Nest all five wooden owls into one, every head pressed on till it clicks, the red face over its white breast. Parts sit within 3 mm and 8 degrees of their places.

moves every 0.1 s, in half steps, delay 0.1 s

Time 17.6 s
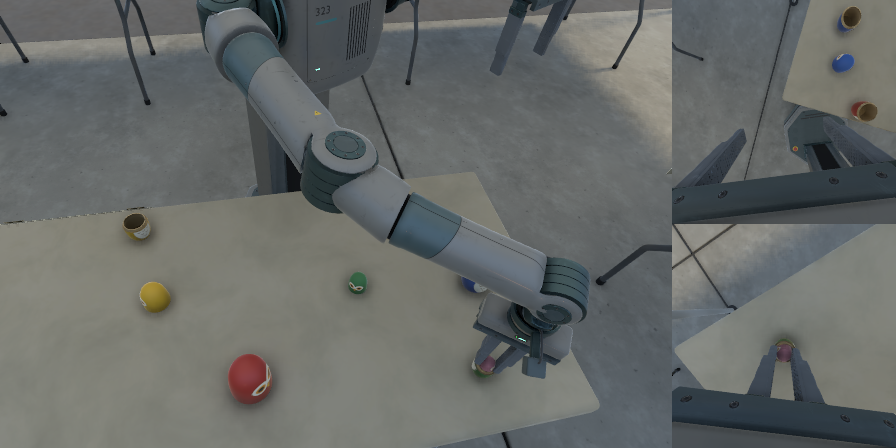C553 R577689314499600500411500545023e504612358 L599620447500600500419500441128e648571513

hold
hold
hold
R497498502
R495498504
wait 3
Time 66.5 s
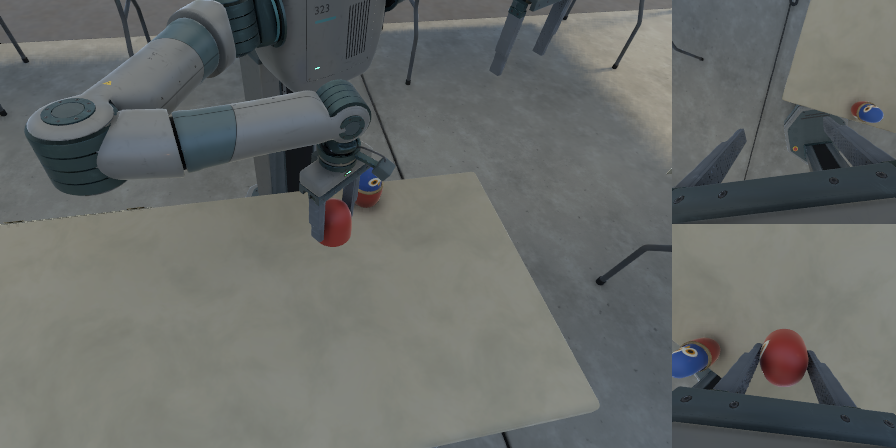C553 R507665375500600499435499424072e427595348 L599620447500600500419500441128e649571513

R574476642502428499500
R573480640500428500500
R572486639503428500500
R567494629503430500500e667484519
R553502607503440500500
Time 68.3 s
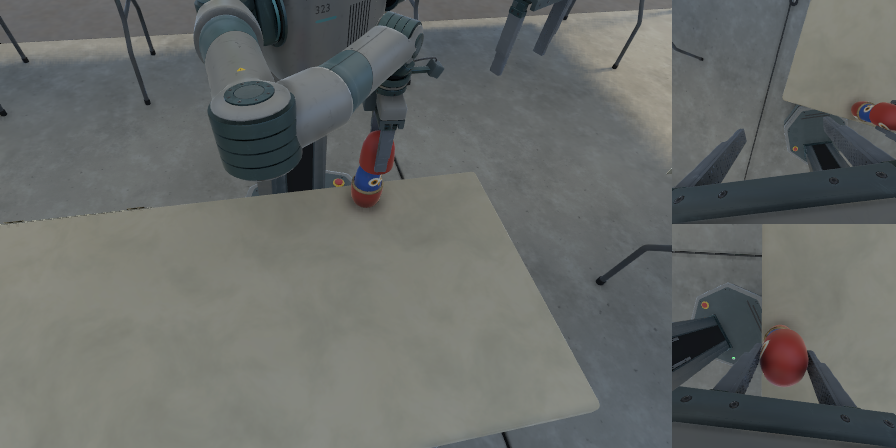C553 R529661417500600500509500400072e478588350 L599620447500600500419500441128e649571513

hold
hold
R490512510
R482528519
R482554519
R487572512
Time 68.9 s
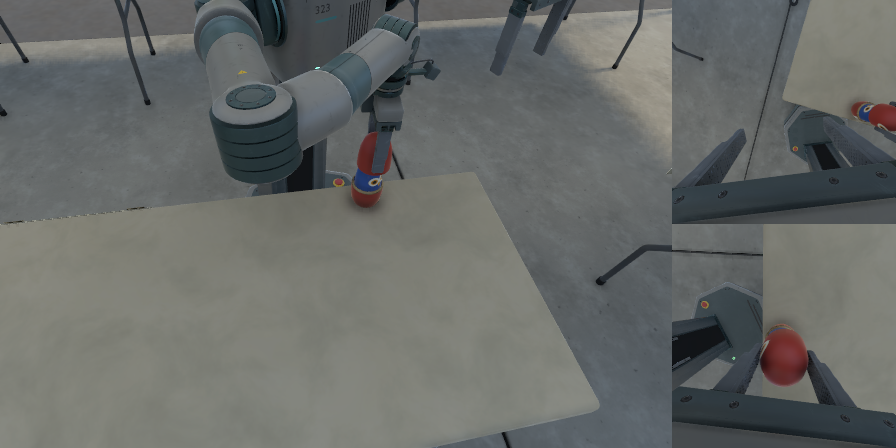C553 R528664418500600500509500400072e478589350 L599620447500600500419500441128e649571513

R494576505
R496570501e509556498
R498554501499500498500e506538498
R498540501e506530501
R497532502
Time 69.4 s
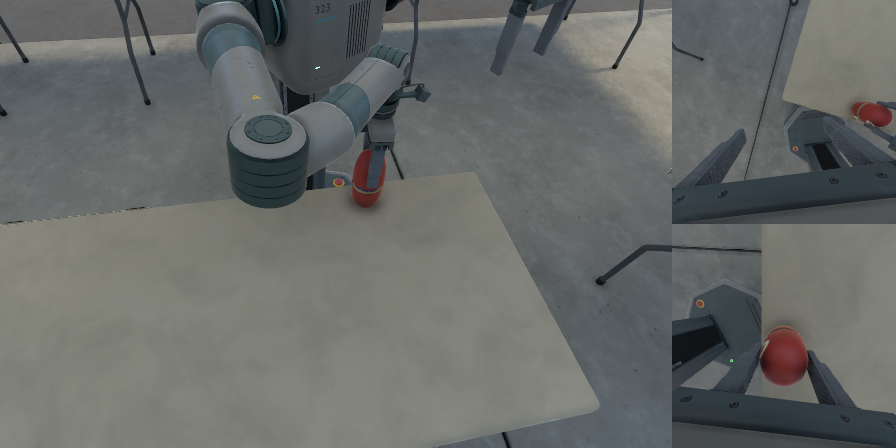C553 R527677419500600500509500400072e481599349 L599620447500600500419500441128e649571513

R498528501
R497526500
R497526500
R498526501
hold
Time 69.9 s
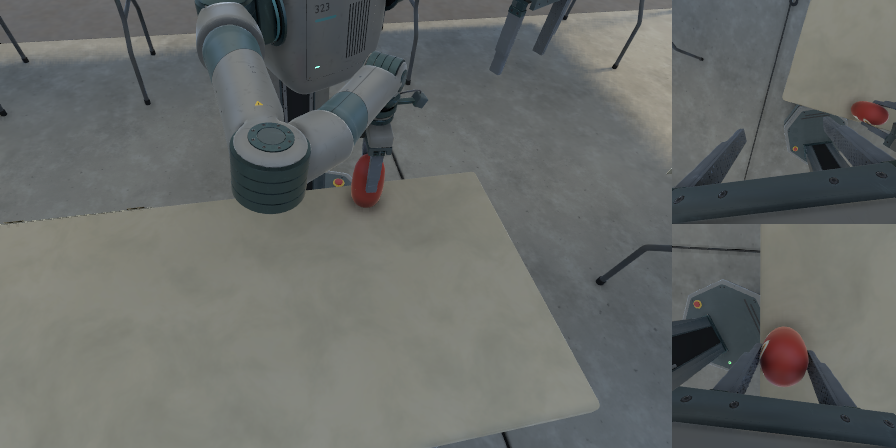C553 R527680419501600500509499400072e481602349 L599620447500600500419500441128e649571513

hold
hold
hold
hold
R496506501
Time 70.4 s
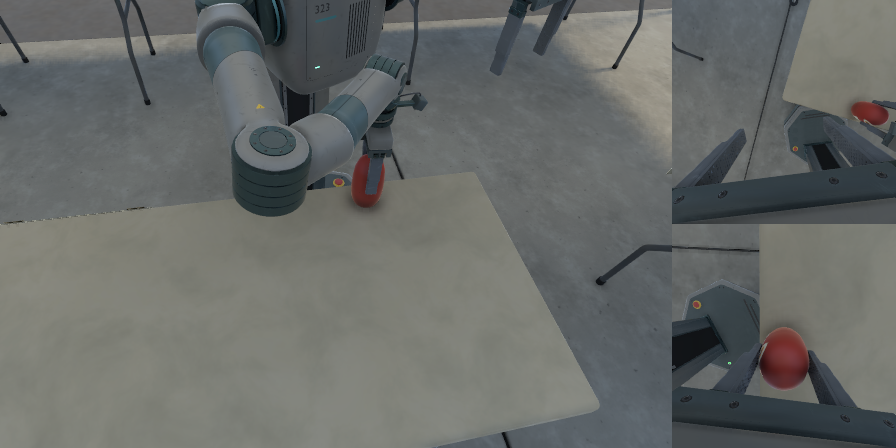C553 R527682419500600500509500400072e481604349 L599620447500600500419500441128e649571513

R496500501
R496498501
R497498500500500500526
hold
hold
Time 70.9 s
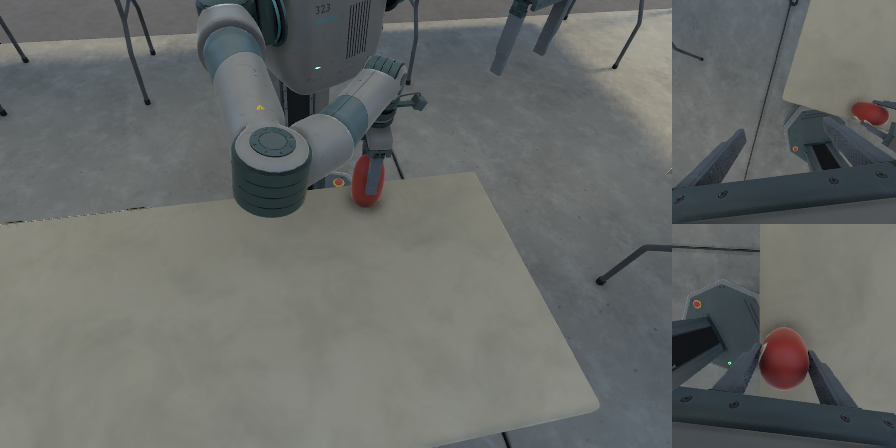C553 R527682419500600500509500400090e481604349 L599620447500600500419500441128e649571513

R498498501
R498496501
R498482501
R498462501
R498428501
R497402502e486418505
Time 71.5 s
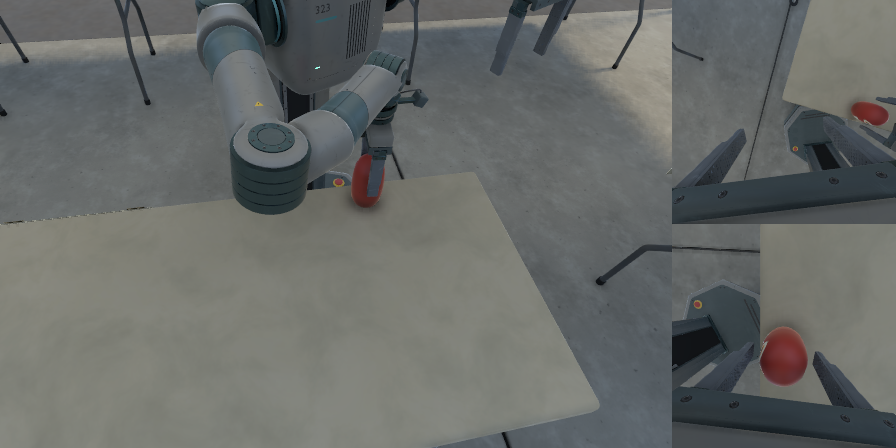C553 R527679419501600500509500400098e481602349 L599620447500600500419500441128e649571513

R498380501e482402509
R497372502e477396512
R498374501
R497384502
R497408502
